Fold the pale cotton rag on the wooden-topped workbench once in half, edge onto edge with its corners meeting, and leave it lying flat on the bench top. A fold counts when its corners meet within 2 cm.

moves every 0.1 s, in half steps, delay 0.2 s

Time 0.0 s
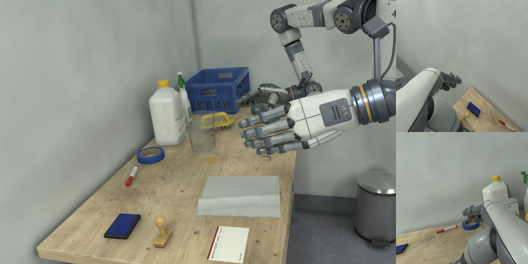C521 R538592520426547452434459563096t515488623i521606624m504606625r487607622l472604602e573521544 L525550388450536578585503553096t515512623i521394624m504394625r487393622l472396602e632560347

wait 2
R499500497496502500500
R499502494490502501500
R496502491483504501500
R495502490477506502500
R495504485470508502500
R495504482463510503500
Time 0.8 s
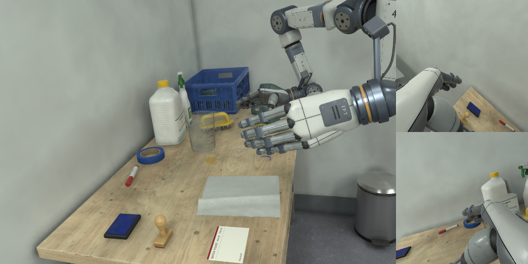C521 R537592519424542450436465568096t515488623i521606624m504606625r487607622l472604602e574522544 L525550388450536578585503553096t515512623i521394624m504394625r487393622l472396602e632560347

R493504481457512504500
R493504481452512505500
R492504479445514505500
R492504476437516505500
R492506476435518506500
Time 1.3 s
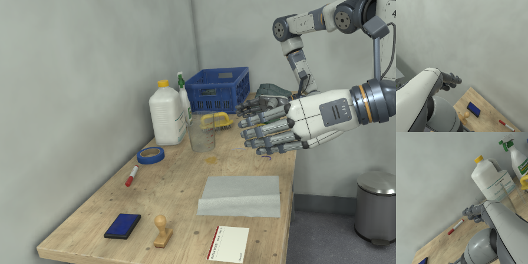C521 R535592514418518446444493583096t515488623i521606624m504606625r487607622l472604602e575529544 L525550388450536578585503553096t515512623i521394624m504394625r487393622l472396602e632560347

R492506479429520507500
R492506479425520510500
R492508479420522511500e518546490
R494510480416524513500
R496514481412526515500
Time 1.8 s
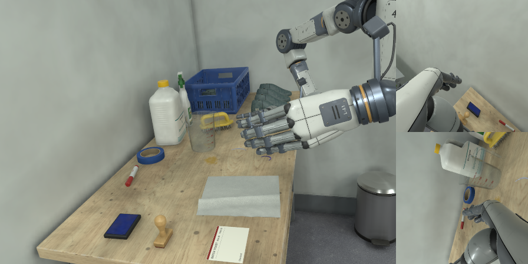C521 R532592508409480464458545579096t515488623i521606624m504606625r487607622l472604602e577540542 L525550388450536578585503553096t515512623i521394624m504394625r487393622l472396602e631560347

R497516479408528518500
R499518478408530518500
R501522477407532519500
R503524473403534522500
R505526470402536523500
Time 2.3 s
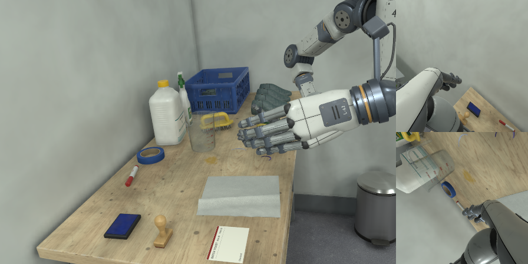C521 R531595504412456519463588529096t515488623i521606624m504606625r487607622l472604602e582554537 L525550388450536578585503553096t515512623i521394624m504394625r487393622l472396602e632560347

R507530467401540525500
R507532462404542525500e515546462
R506532457406544526500e513542461
R507530452406548526500e517540459
R507528448407550527500e519538455
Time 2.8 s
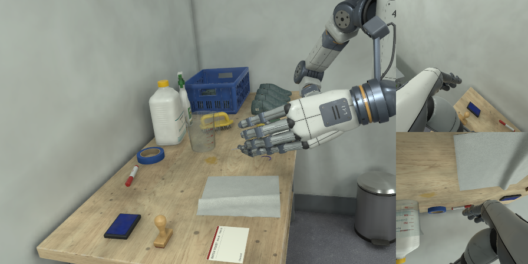C521 R534604498440486578441574468096t515488623i521606624m504606625r487607622l472604602e587567528 L525550388450536578585503553096t515512623i521394624m504394625r487393622l472396602e632560347

R507524443410552526500e517536454
R505520439414554524500e517534454
R503516438417556523500e518530452
R502512437420556522500e518526452
R502508437423556520500e518524452
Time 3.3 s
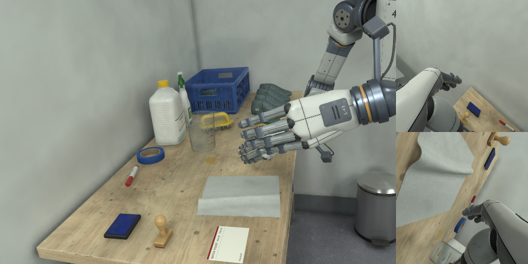C521 R537613483479551584410523464096t515488623i521606624m504606625r487607622l472604602e592578515 L525550388450536578585503553096t515512623i521394624m504394625r487393622l472396602e632560347

R499504438427558518500e517522451
R497500441431558516500e515518453
R496496446437556514500e514514455
R494494449440556512500e514512455
R494492454445554508500e512510458
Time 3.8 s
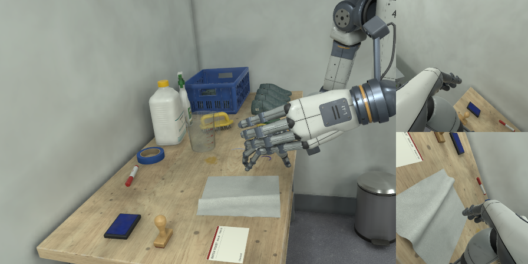C521 R538616464501593537401496513096t515488623i521606624m504606625r487607622l472604602e597584502 L525550388450536578585503553096t515512623i521394624m504394625r487393622l472396602e631560347

R493490458451550507500e511508460
R495490464455548507500e511506464
R494490468459544505500e511504467
R494490472463540503500e510502469
R496490476468536501500e508502472
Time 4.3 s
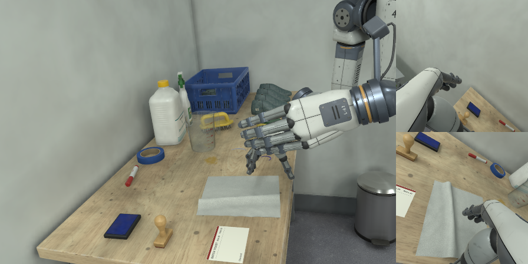C521 R536614451500599489419507558096t515488623i521606624m504606625r487607622l472604602e600587491 L525550388450536578585503553096t515512623i521394624m504394625r487393622l472396602e631560347

R496490481474532500500e506502475
R496492483477526499500e506500480
R497494486481522500500e505500484
R498496492486516500500e505500489
R499498494491512499500
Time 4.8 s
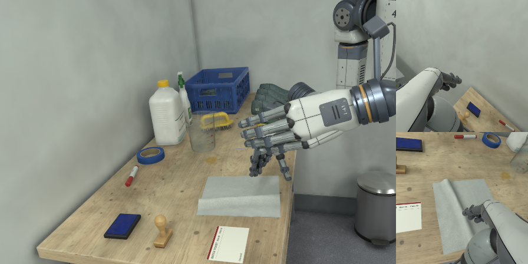C521 R535612444492593464439524576096t515488623i521606624m504606625r487607622l472604602e602587484 L525550388450536578585503553096t515512623i521394624m504394625r487393622l472396602e631560347

R499498497496506500500
hold
R500500500500500500500
hold
hold
R500518500514500497500t500505501i500495501m500494500r500494500l500496502
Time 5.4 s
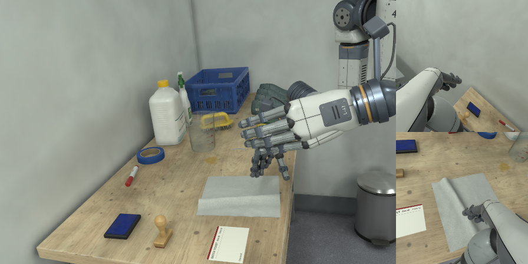C521 R534611443489591459445529578096t515488623i521606624m504606625r487607622l472604602e603587481 L525550388450536578585503553096t515512623i521394624m504394625r487393622l472396602e631560347

R498536499529500495500t500512501i500488501m500488500r500488500l500491505
R499542497538502493500t500513501i500486501m500488500r500488500
R500540500538502493500t500513500i500489500m500488500r500488500l501494503
R500540500535500494500t500512500i500489500m500488500r500488500l501491503e471496479
R498538499532500494500t500512500i500489500m500488500r500488500l501490502e465494485
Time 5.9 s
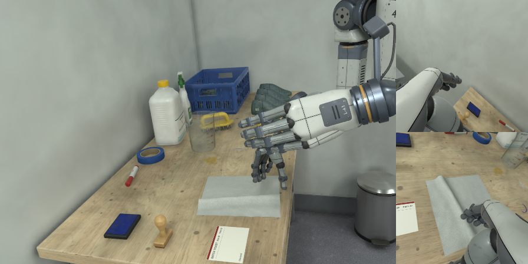C521 R534617443493597476446516583081t515499624i521594626m504596625r488596622l472597606e600587478 L525550388450536578585503553096t515512623i521394624m504394625r487393622l472396602e631560347

R500522500521502497500t500512500i500489500m500488500r500488500l500489501e475496491
R499508502t500511500i500488500m500488500r500488500l500487500
Rt500509500i500495500m500495500r500495500l500489500
Rt500502500i500495500m500495500r500495500l500495500
Rt500502500m500497500l500497500
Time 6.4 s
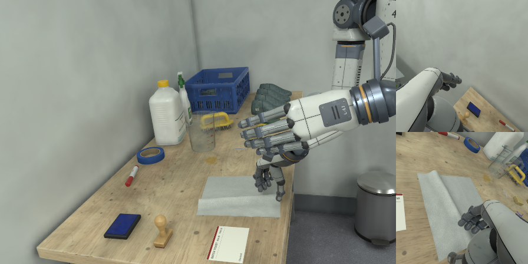C521 R535625444496600499447499585045t515517624i521576626m504577625r488577622l473581609e594586475 L525550388450536578585503553096t515512623i521394624m504394625r487393622l472396602e631560347

Rt500502499i500496499m500498499l500499500
R501504498t500502500i500499500m500499500
R506526499498498499500t500506499i500496499m500498500
R507550500t500499500i500501500m500501500
R506554499t500499500i500501500m500499500
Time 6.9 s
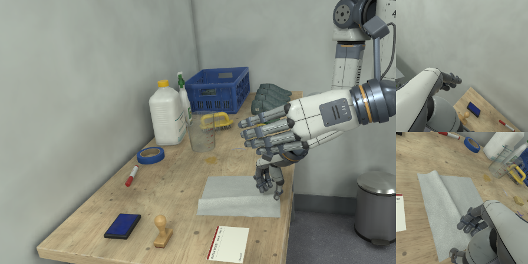C521 R534625444496600498447499585034t515522624i521571625m504572625r488572622l473574609e594586475 L525550388450536578585503553096t515512623i521394624m504394625r487393622l472396602e631560347

R504546498m500501500
R503532499m500499500
R502522501
R500510500
R500502500501500498500
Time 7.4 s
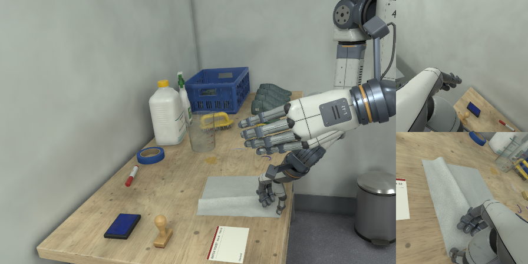C521 R536637444497600498446500584034t515522624i521571625m504572625r488572622l473574609e596586475 L525550388450536578585503553096t515512623i521394624m504394625r487393622l472396602e631560347

hold
Rm500501500
R501502498
R500504500t500500501m500501501
R500504500
R500506500
hold
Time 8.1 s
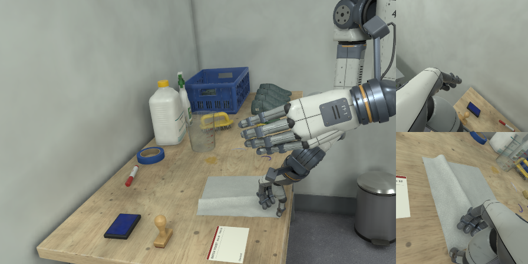C521 R536638444497600498446500584033t515523624i521571625m504571625r488572622l473574609e596586475 L525550388450536578585503553096t515512623i521394624m504394625r487393622l472396602e631560347

Rt500499500
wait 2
Rt500505500i500496500m500495500r500495500l500495500
hold
Rt500506500i500495500m500495500r500495500l500495500
Rt501506500i500496500m500495500r500495500l500495500
R501506503t501506500i500496500m500495500r500495500l500495500
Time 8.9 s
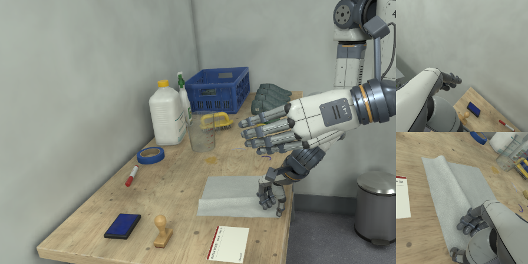C521 R536638443497600498446500584028t514524625i521568625m504568625r488568622l473570609e596586475 L525550388450536578585503553096t515512623i521394624m504394625r487393622l472396602e632560347

Rt501506499i500495500m500495500r500495500l500495500
Rt500507499i500495500m500495500r500495500l500495500
Ri500495500m500495500r500495500l500495500
Ri500495500m500495500r500494500l500495500
Rt500504500i500495500m500495500r500494500l500495500
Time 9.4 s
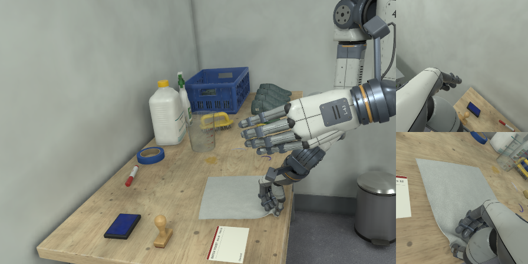C521 R536638443498600498446501584015t515531624i521561625m504560625r488561622l472563609e596586475 L525550388450536578585503553096t515512623i521394624m504394625r487393622l472396602e631560347

Rt500504500i500495500m500495500r500494500l500495500
R501508503t500504500i500495500m500496500r500494500l500495500
Rt500505500i500495500m500495500r500494500l500495500
Rt500505500i500495499m500496500r500495500l500495500
R501506503t500506500i500494499m500495500l501496500
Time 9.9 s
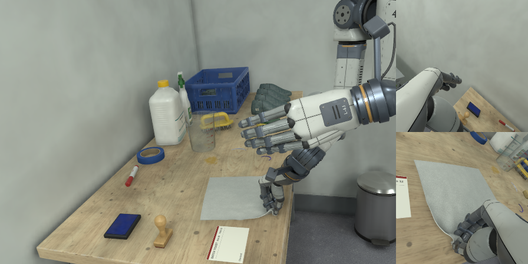C521 R536638443497600498446500584002t515536624i521554626m504553625r487552622l472555609e596586475 L525550388450536578585503553096t515512623i521394624m504394625r487393622l472396602e631560347

Rt501509497i500495498m500498499
R501508503t503526489i498485494m501494496
Rt506540478i497477489m501489494l500499500
Rt507543475i498475487m501488493
Ri500474487
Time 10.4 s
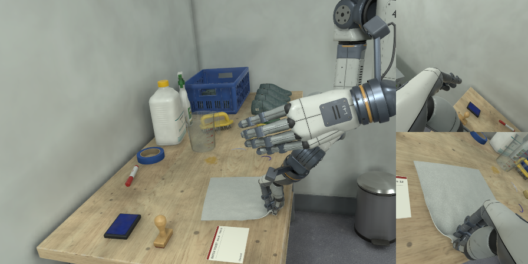C521 R536638443497600498446501584000t514538625i520551626m504549625r487547622l473549609e596586475 L525550388450536578585503553096t515512623i521394624m504394625r487393622l472396602e631560347

Rm500488493
hold
Rm501488494
R498492503499498502500
R496474510498494503500
R492454516496492507500t507542475
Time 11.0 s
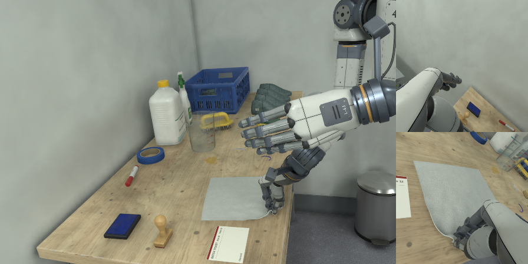C521 R536638443497600498446500584000t515540624i521550626m505548625r487547622l472549609e596586475 L525550388450536578585503553096t515512623i521394624m504394625r487393622l472396602e631560347

R491440522493494512500
R482432529487498518500
R474432538484498521500
R466438547486498526500
R459450554489494529500e495492575
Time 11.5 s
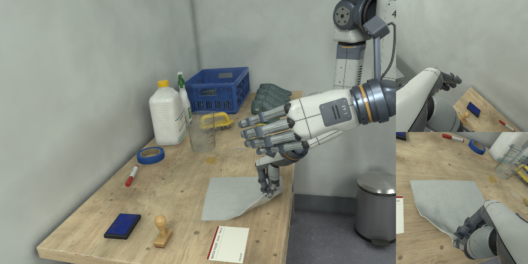C521 R533625448489599491443501582000t515540624i521550626m505548625r487547622l472549609e598587482 L525550388450536578585503553096t515512623i521394624m504394625r487393622l472396602e631560346

R453466560493494529500e490486583
R448484564498494529500
R447502566501496529500
R449520565503498525500
R452536562505498522500
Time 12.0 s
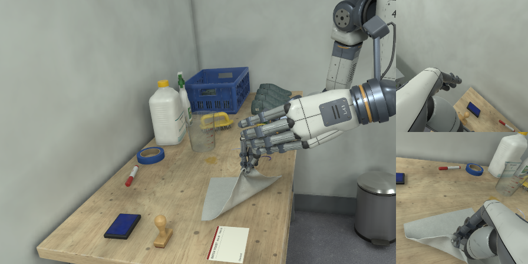C521 R520614463465592481439493579000t515540624i521550626m505548626r487547622l473549609e598584501 L525550388450536578585503553096t515512623i521394624m504394625r487393622l472396602e632560346

R455550557507496519500e496486533
R457550546510492514500e486488526
R453544534514482511500m501487493
R453532515518474509500
R457518497519472507500
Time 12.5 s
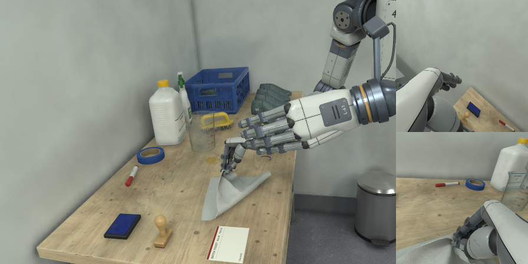C521 R506623479449585484438477575000t515540624i521550626m505548626r487547622l473549609e598581512 L525550388450536578585503553096t515512623i521394624m504394625r487393622l472396602e632560347

R463508484518470505500t507543475i497474486
R468504472518466502500
R474504467517466499500
R480506461515466498500m503488493
R487504461515468498500
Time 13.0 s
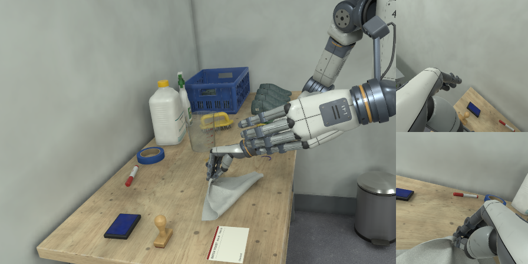C521 R495629477449584484422463551000t514541624i521550626m502547625r487547622l473549609e590578514 L525550388450536578585503553096t515512623i521394624m504394625r487393622l472396602e631560347

R491502461515468498500
R495502464515466498500e469482511
R500504467515466498500
R503504469515466498500
R507504471517466496500
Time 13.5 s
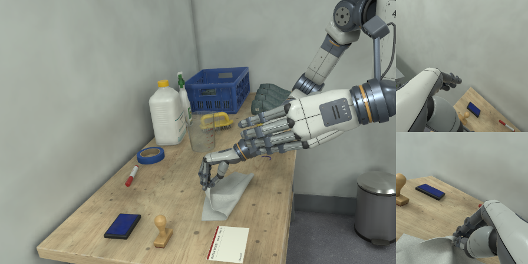C521 R492630467456588482411459518000t514541624i522550626m503548626r487547622l473549609e582575516 L525550388450536578585503553096t515512623i521394624m504394625r487393622l472396602e631560347

R508504472516466494500
R509504470516466494500
R509506470515466495500
R511506471513466494500
R515506469513468494500
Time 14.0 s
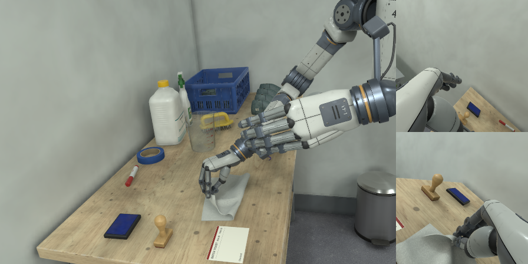C521 R494631458465592483409463482000t514542624i522550626m503548626r487547622l473549609e574569519 L525550388450536578585503553096t515512623i521394624m504394625r487393622l472396602e632560347

R514506466513468494500
R513506473508476495500
R505502489504490498500
R502502497501498498500
hold
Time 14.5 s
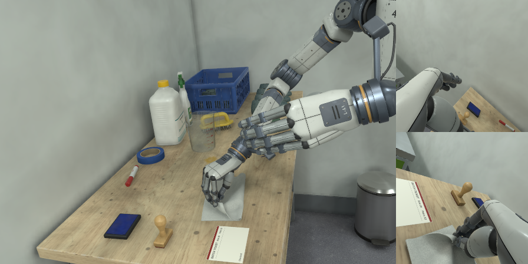C521 R498633450474595485417470453000t514542624i522550626m503548626r487547622l473549609e566564519 L525550388450536578585503553096t515512623i521394624m504394625r487393622l472396602e632560347

R500500500
R497500501
R494500498
R492500497
R494500498
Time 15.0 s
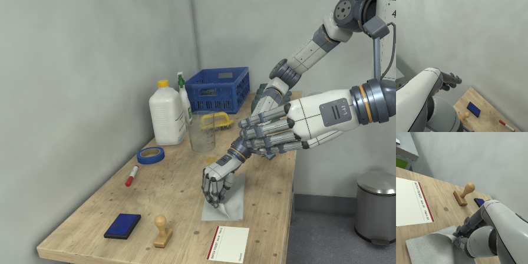C521 R498633450475596485417471453000t514542624i522550626m503548626r487547622l473549609e565563518 L525550388450536578585503553096t515512623i521394624m504394625r487393622l472396602e632560347

R497500498
hold
hold
hold
R500508500t506537479i497477489m502490494r500502500l499502500
R500514500t503517491i499496498m501502497r499511501l499507501
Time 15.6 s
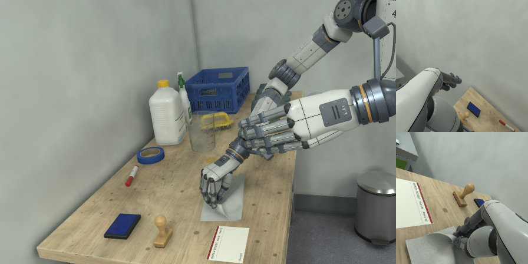C521 R496633449475596485417471452000t514542624i522550626m503548626r487547622l473549609e564563517 L525550388450536578585503553096t515512623i521394624m504394625r487393622l472396602e632560347

Rt501492499i499512500m500515500r500515500l499518501
R497498501t501482501i499518500m500518500r500516500l500520500
R482490498t501478501i499517498m500516499r501510499
R465488492t500486501i500511499m500509499r500509499l501507499
R452492479t500496500i500503500m500503500
